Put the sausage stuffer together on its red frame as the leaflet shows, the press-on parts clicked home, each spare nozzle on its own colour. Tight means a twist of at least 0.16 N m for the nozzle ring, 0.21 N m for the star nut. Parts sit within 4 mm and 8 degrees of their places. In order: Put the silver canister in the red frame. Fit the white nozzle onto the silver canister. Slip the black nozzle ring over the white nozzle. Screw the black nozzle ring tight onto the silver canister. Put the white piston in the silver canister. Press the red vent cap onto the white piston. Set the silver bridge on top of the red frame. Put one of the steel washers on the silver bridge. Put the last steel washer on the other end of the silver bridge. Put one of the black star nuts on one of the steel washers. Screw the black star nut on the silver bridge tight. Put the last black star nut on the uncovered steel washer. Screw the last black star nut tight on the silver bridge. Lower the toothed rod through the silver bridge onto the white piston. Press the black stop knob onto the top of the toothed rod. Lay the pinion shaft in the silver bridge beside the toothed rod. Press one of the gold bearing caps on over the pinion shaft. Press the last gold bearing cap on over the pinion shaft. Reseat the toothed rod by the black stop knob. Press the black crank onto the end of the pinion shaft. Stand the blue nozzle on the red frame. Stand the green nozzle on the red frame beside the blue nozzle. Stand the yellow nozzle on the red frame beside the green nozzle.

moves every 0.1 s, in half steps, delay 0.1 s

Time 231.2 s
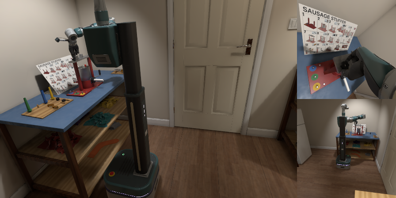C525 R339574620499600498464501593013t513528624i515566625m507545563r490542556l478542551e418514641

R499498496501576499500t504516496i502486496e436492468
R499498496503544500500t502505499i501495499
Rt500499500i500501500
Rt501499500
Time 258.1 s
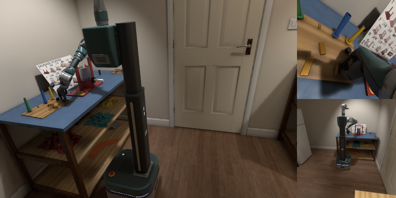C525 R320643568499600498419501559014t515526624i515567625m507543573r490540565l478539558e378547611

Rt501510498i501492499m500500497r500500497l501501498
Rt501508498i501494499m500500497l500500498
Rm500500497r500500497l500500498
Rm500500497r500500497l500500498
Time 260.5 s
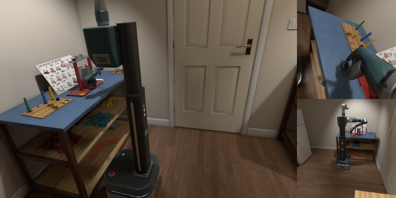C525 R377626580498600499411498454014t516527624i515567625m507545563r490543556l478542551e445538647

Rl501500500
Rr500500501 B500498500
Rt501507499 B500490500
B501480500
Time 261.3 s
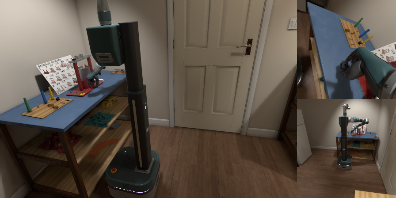C525 R380627591499600499411498454015t516527624i515567626m507545563r490543557l479542551e449537658

B501457500
B501461501
B501468500
B500476500
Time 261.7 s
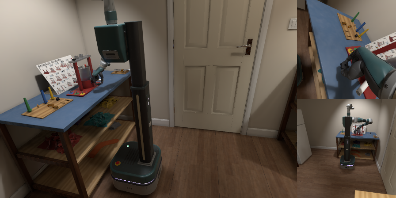C525 R385627609499600499411498454015t516527624i515567626m507545563r490543557l479542551e453538676

B500487500
hold
hold
hold
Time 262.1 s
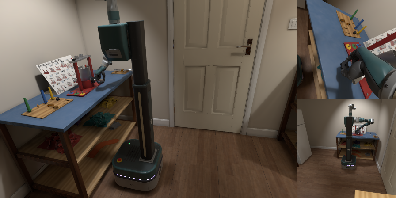C525 R387627616499600499411498454015t516527624i515567626m507545563r490543557l479542551e455538682

hold
hold
hold
hold
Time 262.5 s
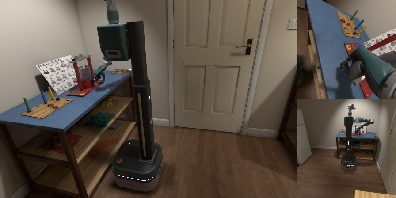C525 R386627615499600499411498454015t516527624i515567626m507545563r490543557l479542551e455538682

hold
R496490504504488501500
R492478514509474503500e511484500
R486464523513462504500
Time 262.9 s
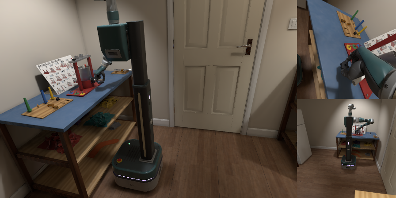C525 R386626616498600500413498451015t516527624i515567626m507545563r490543557l479542551e455537682

R482454527514452506500
R476446530514448503500
R476442530514450500500t500509498i501491498e504472501
R478434534516448498500t500510497i502489497e508488500
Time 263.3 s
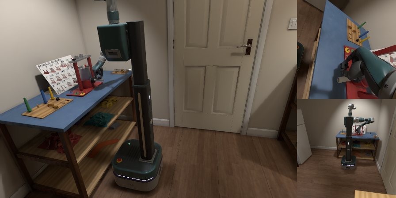C525 R382617622493599509432502426015t516527625i515567626m507545563r490543557l479542551e457530682

R478428540516444496500t500507498i501493498r500500499e500492500
R476420547516442493500t500508498i501491498
R475416551515442490500t500511498i501490498
R475414554513442487500t501512497i502488497
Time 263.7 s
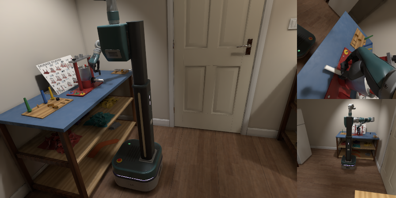C525 R377602632490598517465513407015t515527624i515567625m507545563r490543556l479542551e456527682

R476414558510442484500t501514496i502486496
R475416562507442482500t502515496i503484496
R475420565504442482500t502516495i503484495e435462489
R467426565497444480500
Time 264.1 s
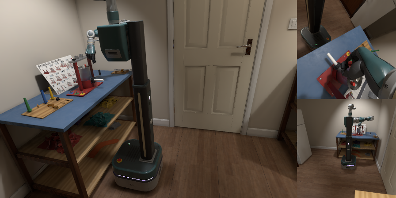C525 R371584645491598520508521403013t515528624i515567625m507545563r490543556l479542551e447521681

R455434568489446480500i502484495
R444450568482456485500e402480471
R437466567480468489500e401486464
R444482557484480493500
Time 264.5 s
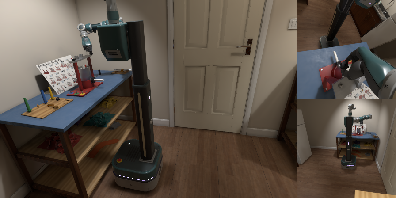C525 R362570658496599509546510412013t515528624i515566625m507545563r490543556l479542551e430515677

R458492543489488497500
R478498526494494497500
hold
Rt501515496i502485496
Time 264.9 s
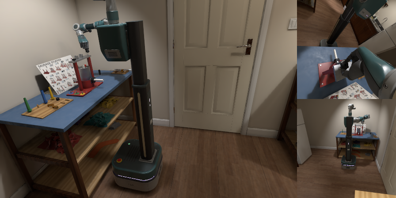C525 R353567668498600498555499417013t515528624i515566625m507545563r490543556l479542551e415515671

Rt501510498i501490498
Rt501506499i501494499
R500500497i501493498
hold
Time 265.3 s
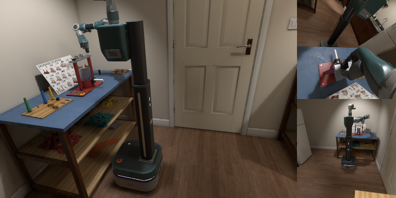C525 R353568668499600499556500417014t515527624i515567626m507545563r490543556l479542551e415515671

R500502497t500507498
R499502496
R499504496
R499504496500500497500
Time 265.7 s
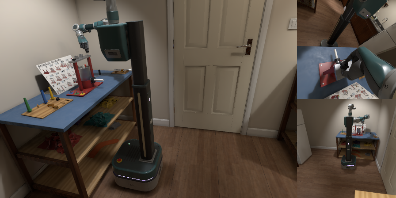C525 R352568668499600499555500417015t516527624i515567625m507545563r490543556l479542551e414516671

R500506497
R501508496
R503508497
R503508497
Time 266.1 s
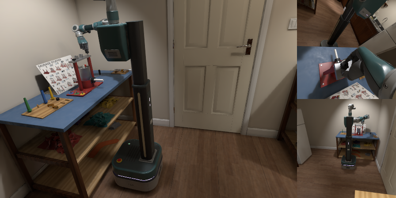C525 R352570668500600499556499417015t515527624i515567625m507545563r490543556l479542551e413517670

R503508497
R503508497t500508499m500499501r500500501
R501498496t500511498i501492498
Rt501509498m499500500r499500500
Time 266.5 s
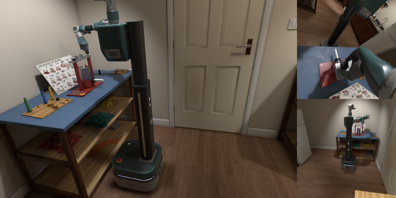C525 R352571668500600499556499417012t515528624i515565625m507545563r490543556l479542551e413517670

Ri501492498
R503498497t501508498
hold
hold
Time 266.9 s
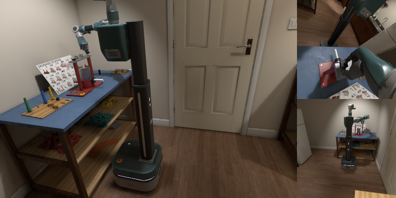C525 R352571668500600499555499417011t515529624i515565625m506545563r489543556l479542551e413517670

R503500497t501505499i501494499
R503504497
R504506499
R503508497t500506499
R503510497t500507498i501493498
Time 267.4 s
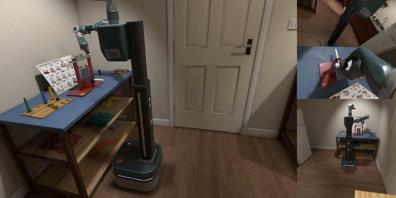C525 R352571668500600499555499417011t516529624i515565625m506545563r489543556l479542551e413518671

R503494497t500505499i501495499
Ri500497500
R501492496
Rt500501500i500498500
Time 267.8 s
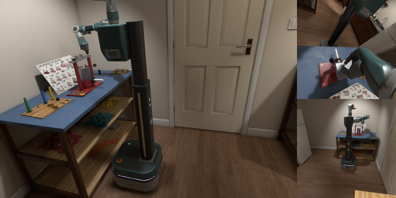C525 R352571668500600499555499417002t516535622i516559624m506545563r489543556l479542551e413518671

Rt500502500i500497500
hold
Rt500504499i501496499l499500500
Rt500505499i501495498l499500500
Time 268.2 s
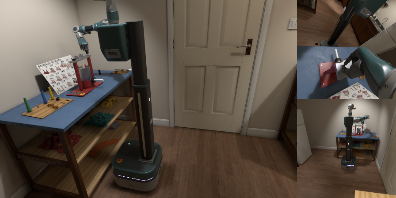C525 R352571668500600499555499417000t516537623i516556624m506545563r489543556l479542551e413518671

Rt500502500i500498499m500500502r500500501l500499501
Rt500501500i500499500m500499503r500499502l501499502
Rt500502500i500498500
Rt500503499i500496499
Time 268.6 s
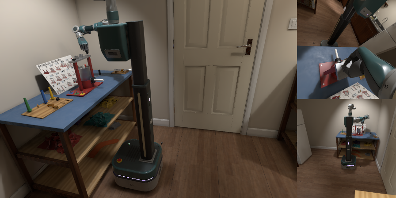C525 R352571668500600499555499417000t516540622i517554623m506545565r489542557l478541552e413518671

Rt500505499i500495499
Rt500506498i501494498
Rt500499500i500500501m500501498r500501498l500501498
Rt500498501i500502501m500501499r500501499l501500499
